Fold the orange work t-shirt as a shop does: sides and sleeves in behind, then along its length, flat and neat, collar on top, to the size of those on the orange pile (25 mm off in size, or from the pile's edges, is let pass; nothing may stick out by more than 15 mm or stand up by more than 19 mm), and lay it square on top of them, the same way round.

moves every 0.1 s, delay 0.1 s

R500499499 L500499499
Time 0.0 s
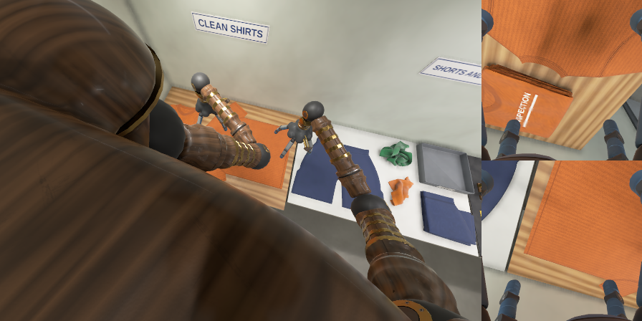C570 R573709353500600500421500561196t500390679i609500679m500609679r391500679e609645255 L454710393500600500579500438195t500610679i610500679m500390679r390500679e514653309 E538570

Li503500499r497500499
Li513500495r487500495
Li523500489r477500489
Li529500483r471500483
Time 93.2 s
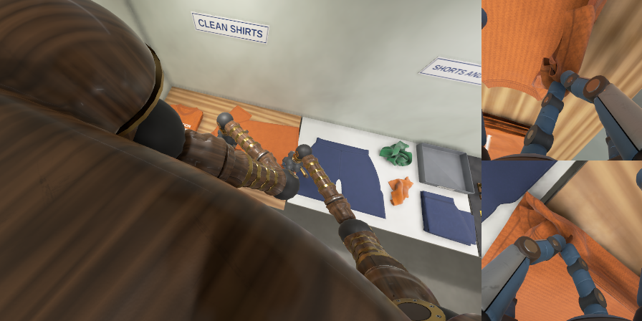C570 R580764331500600500404500528000t500494679i615500677m500511681r380500676e600658235 L479738361500600500580500440000t500511682i615500677m500494682r385500677e535640278 E538570

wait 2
R500499499 L500499500
R502499499 L502499501 B499500501
R504499500501501500500 L504499503500501500500 B497499503
R506499501 L506500505 B494499506
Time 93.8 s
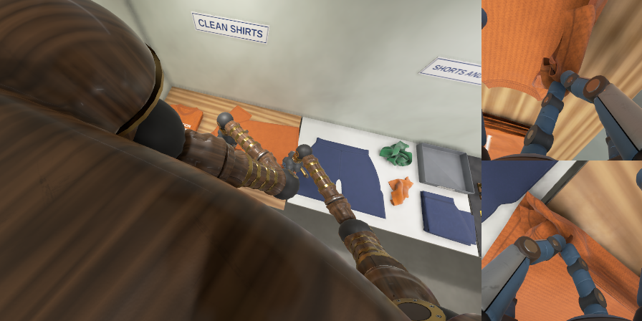C570 R580764331500600500404500528000t500494679i615500677m500511681r380500676e600658235 L480738362500600500580500440000t500511682i615500677m500494682r385500677e535640278 E538570

R507499501500502500500 L509499506500501499500 B492499508
R509499501 L512499507501502499500 B491498509
R511499501500502499500 L514500509501503500500 B490498510
R514499502500503500500 L516500510500503500500 B488498512
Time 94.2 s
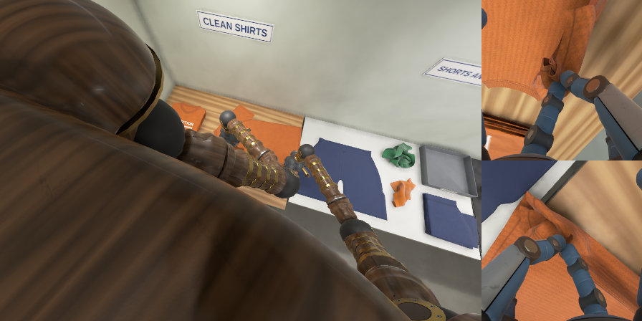C570 R584764331500600500405500530000t500494679i615500677m500511681r380500676e601657235 L484738365500600500579500439000t500511682i615500677m500494682r385500677e535640278 E538570

R515499503500503500500 L518499512500502500500 B487497513
R516499503500503500500 L519499513500502500500 B486497514
R516499502500503500500 L521499513500503500500 B486497515
R517499502500503499500 L522500512501503499500 B485497516
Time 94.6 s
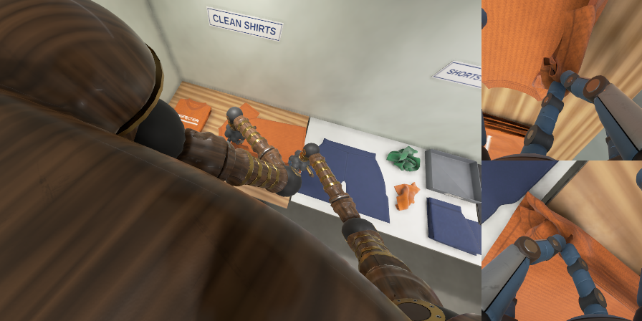C570 R591764333500600500406500535000t500494679i615500677m500511681r380500676e603656236 L492738370500600500577500436000t500511682i615500677m500494682r385500677e536639280 E538570

R517499502501503499500 L521500512501503499500 B485497516
R518499502501503500500 L522499513500504500500 B484497516
R518499501500503500500 L521499512500503500500 B485497515
R517499501500503500500 L521499511501503500500 B485497515
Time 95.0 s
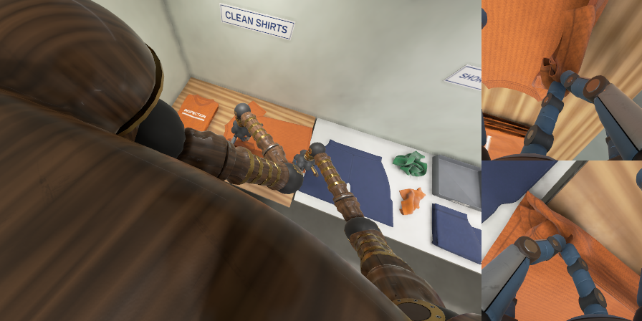C570 R599764334500600500408500539000t500494679i615500677m500511681r380500676e605655236 L502738376500600500573500432000t500511682i615500677m500494682r385500677e538638283 E538570

R515499501500503500500 L520499511501503500500 B486497514
R514499501500503500500 L518500510500503499500 B487497514
R513499501500502499500 L517499509500502499500 B488498512
R512499500500502499500 L515500508500502500500 B489498511
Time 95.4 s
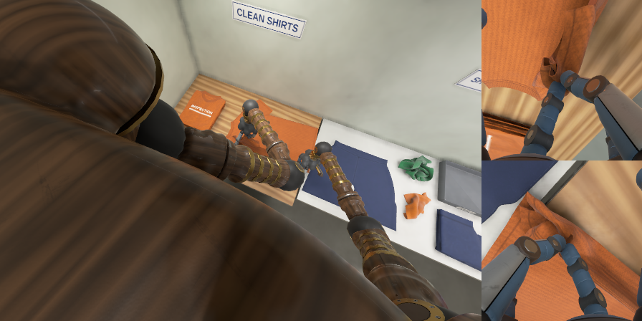C570 R606764335500600500410500543000t500494679i615500677m500511681r380500676e607653238 L511738381500600500570500429000t500511682i615500677m500494682r385500677e539637285 E538570

R510499500 L512500506500502500500 B491498509
R508499500500501500500 L510499504 B493498508
R506499500500501500500 L508499503501501499500 B495499506
R504499500500501500500 L505500502 B496500504
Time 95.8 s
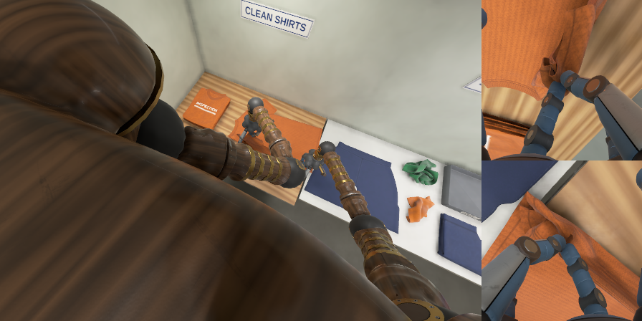C570 R611764335500600500411500545000t500494679i615500677m500511681r380500676e608652239 L518738384500600500568500427000t500511682i615500677m500494682r385500677e539636287 E538570

hold
L499499500500500500500
hold
hold
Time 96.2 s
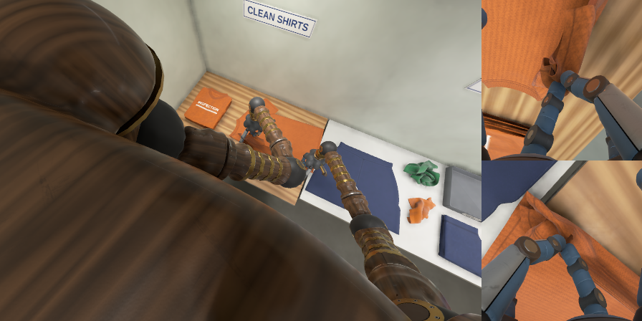C570 R612764335500600500411500546000t500494679i615500677m500511681r380500676e608652239 L519738384500600500568500426000t500511682i615500677m500494682r385500677e539636287 E538570

hold
hold
hold
hold
Le490511498
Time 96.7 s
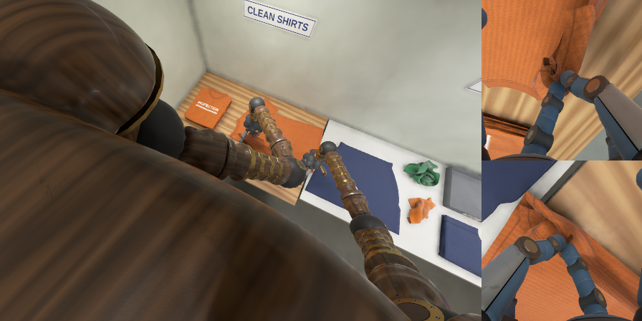C570 R612764335500600500411500546000t500494679i615500677m500511681r380500676e608652239 L519738384500600500568500426000t500511682i615500677m500494682r385500677e539636287 E538570

Le480520493
Le476523493
Le476522495
Le476521496
